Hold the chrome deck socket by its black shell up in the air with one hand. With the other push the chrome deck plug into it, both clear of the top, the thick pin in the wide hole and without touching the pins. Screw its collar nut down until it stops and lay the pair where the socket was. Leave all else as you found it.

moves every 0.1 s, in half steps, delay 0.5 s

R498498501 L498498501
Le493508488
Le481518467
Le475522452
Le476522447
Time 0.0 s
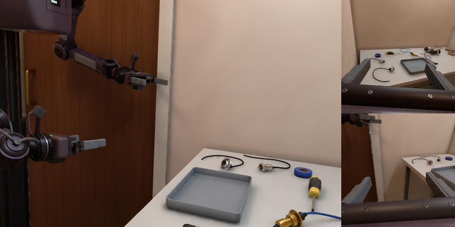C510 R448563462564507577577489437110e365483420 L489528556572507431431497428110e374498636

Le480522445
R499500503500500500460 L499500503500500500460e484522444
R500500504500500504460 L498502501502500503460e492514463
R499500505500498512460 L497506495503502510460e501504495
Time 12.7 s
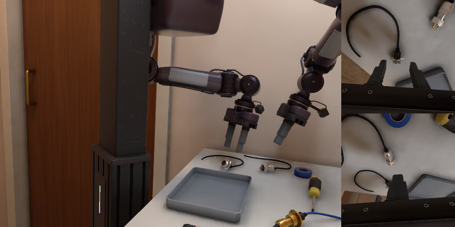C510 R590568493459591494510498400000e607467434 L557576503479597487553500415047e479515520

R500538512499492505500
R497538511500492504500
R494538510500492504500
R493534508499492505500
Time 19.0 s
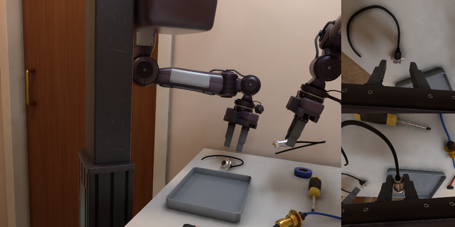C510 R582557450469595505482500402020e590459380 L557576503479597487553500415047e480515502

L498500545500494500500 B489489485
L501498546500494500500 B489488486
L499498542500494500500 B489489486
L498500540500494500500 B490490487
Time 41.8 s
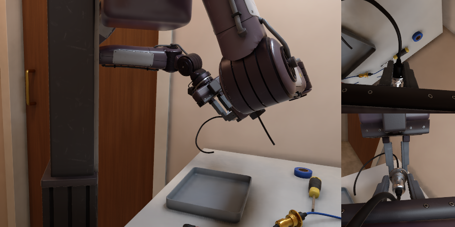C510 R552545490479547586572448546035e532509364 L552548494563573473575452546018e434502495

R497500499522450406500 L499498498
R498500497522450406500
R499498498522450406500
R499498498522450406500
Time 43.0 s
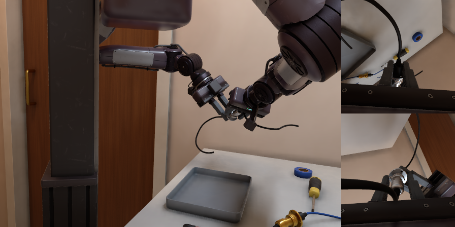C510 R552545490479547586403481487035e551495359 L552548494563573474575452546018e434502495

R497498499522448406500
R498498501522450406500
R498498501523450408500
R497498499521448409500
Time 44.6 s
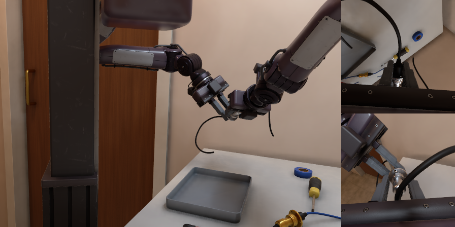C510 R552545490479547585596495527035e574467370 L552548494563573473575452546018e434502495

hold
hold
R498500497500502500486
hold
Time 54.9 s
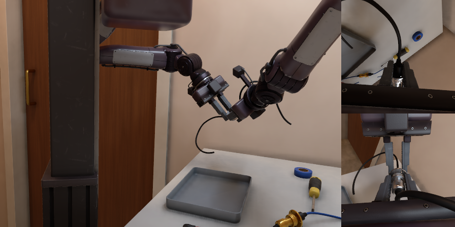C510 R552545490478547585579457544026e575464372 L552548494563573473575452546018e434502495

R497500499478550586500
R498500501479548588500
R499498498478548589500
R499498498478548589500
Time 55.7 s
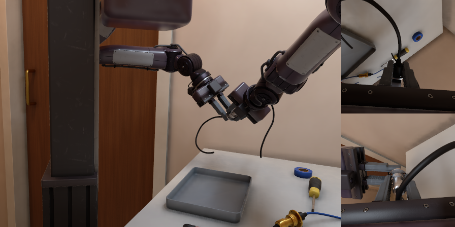C510 R552545490478547585557577472026e567478363 L552548494563573473575452546018e434502495

R500500500479548588500
R497500499479548588500
R497498499479550588500
R497498499480550590500e476524498
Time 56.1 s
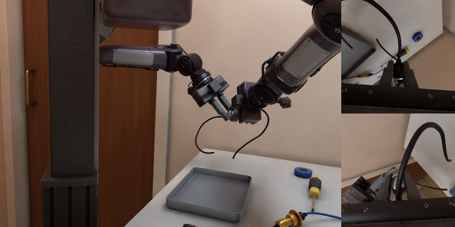C510 R552545490479547586483585449026e562484360 L552548494563573474575452546018e434501495

R497498499479550588500
R498500501479550588500
R498500501479550588500
R497500499479550588500
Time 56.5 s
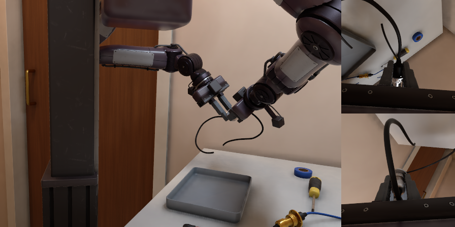C510 R552545490479548585420541457026e556491359 L552548494563573474575452546018e434501495

R497500499479550588500
R498500501479550588500
R498500501479550588500e474522508
R498500501478550586500
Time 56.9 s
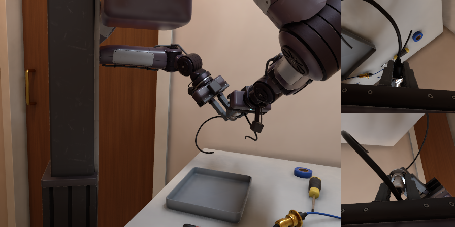C510 R552545491478548585404473490026e550496359 L552548494563573473575452545018e434501496

R499498498478550586500
R497498499479550588500
R498500501479550588500
R498500501478550589500
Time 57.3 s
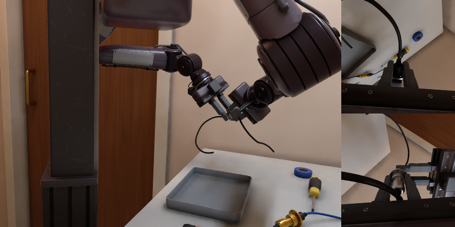C510 R552545491478547586446421529026e543502361 L552548494563573473575452546018e434502496

R497500499478548589500
R497500499481544580500e475514517
R498500501489526548500
R500498500496510516500
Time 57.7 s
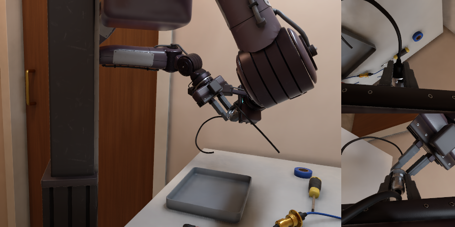C510 R552545491479547586510414550026e538506362 L552548494563573473575452546018e434502496

R497498499
hold
hold
hold
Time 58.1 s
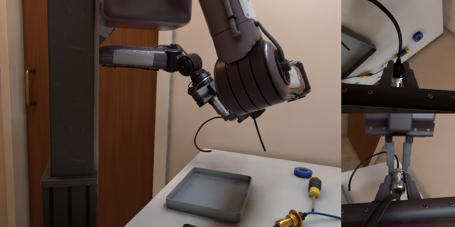C510 R552545491478547586572449546026e530510366 L552548494563573473575452546018e434502496

hold
hold
hold
R497498499500500500539
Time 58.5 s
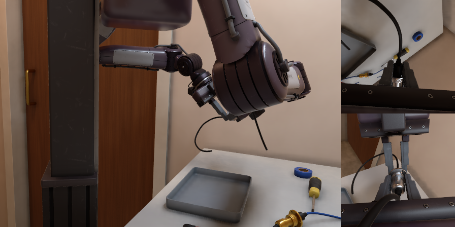C510 R552545491479547586574450546026e530510366 L552548494563573473575452546018e434502496

hold
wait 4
R500498496501498497500
R500494488500496493500
R504486475502494487500
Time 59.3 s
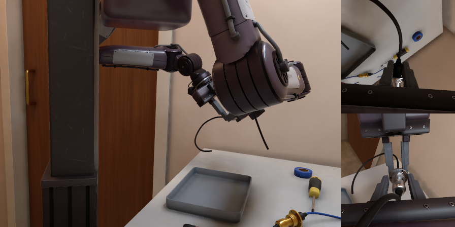C510 R552545491478547586574450546045e530510366 L552548494563573473575452546018e434502496

R509476456505492481500
R514470436506488478500
R518466423505486476500
R518466416505486476500 L500500500501498502500
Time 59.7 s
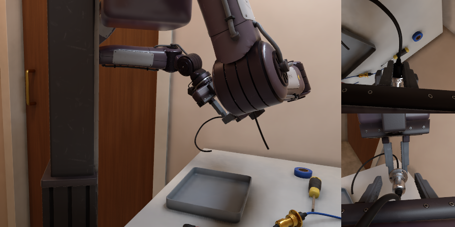C510 R552545490478547586572449546065e530510365 L552548494563573473575452546018e434502495

R517470414506488478500 L502508508507498508500
R516474419506488478500 L502520515511496512500
R514480432505486476500 L502540524515492519500
R509488448506488478500 L504558528517490522500
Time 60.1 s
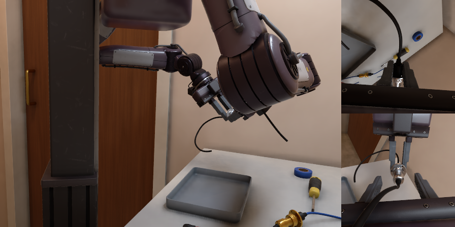C510 R555539480479547586560438549065e532506354 L552548494563573473575452546018e434502495

R506494466504490484500 L503572526518492524500
R503496482503494489500 L499578522521492525500
L497576515520490523500
L494572510520490523500
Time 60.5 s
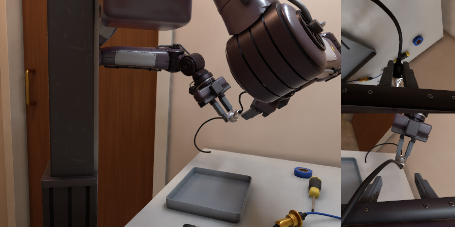C510 R559533461479547586543426552065e531498340 L553551497558579480577455545018e437504497

L492566509518492524500
L492556509517492522500
L494546506514492517500
L495538503510496510500
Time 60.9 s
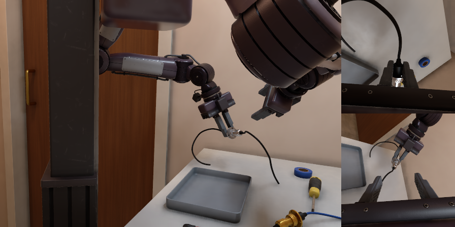C510 R561532455479547586532420552065e530496336 L554568502543590496582463544018e443507502

L496530500505498504500
L496522500501500502500
L497512499
L499506498
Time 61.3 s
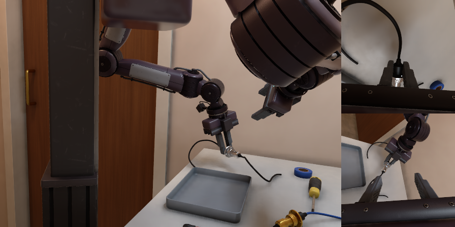C510 R561532455479547586532420552065e530496336 L553582504526596511584472545018e453508512

hold
hold
hold
hold
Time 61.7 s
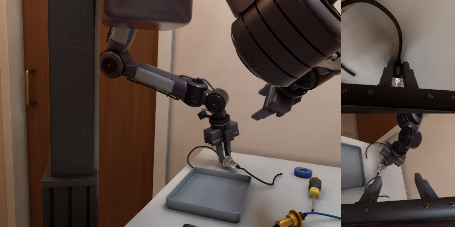C510 R561532455479547586532420552065e530496336 L552589505522596514585473545018e455509514

hold
hold
L497498502
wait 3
L498500501500500500528
hold
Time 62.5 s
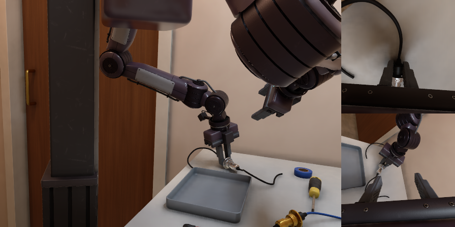C510 R561532455479547586532420552065e530496336 L552589504523596514585473545018e455509514

hold
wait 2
L499498498
L497494499
L496482498
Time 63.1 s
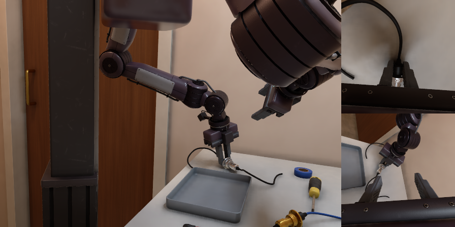C510 R561532455479547586532420552065e530496336 L552589505523596514585473545018e455509514

L491462496
L486434492
L482418489
L482418489
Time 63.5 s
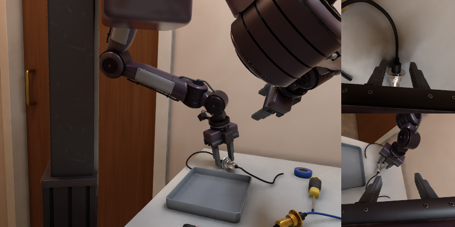C510 R561532455479547586532420552065e530496336 L552589505523596514585474545046e455509514

L486434492
L490456494
L494474497
hold
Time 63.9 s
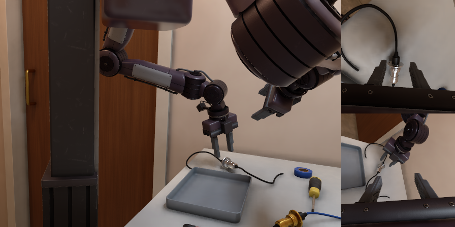C510 R561532455479547586532420551065e530496336 L550579503523596514585473545046e452507514

hold
hold
hold
hold
